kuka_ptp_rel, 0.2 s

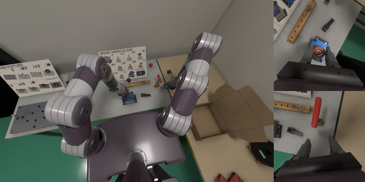R joints 36 57 -1 127 -49 -24 173, 387 -340 134, 35 12 -93, 34 -94 0, 60. L joints -23 30 49 93 114 20 20, 383 -25 138, 13 -40 -91, -94 -33 1, 41. Torso joints 904. Base. Camera 5 -15 900, 45 -9 -89, -20 -98 0

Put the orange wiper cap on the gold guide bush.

L: PTP_REL {A1 0.00, A2 0.60, A3 0.70, A4 -1.02, A5 0.68, A6 0.11, A7 -0.73}
L: GRIP(31.4)
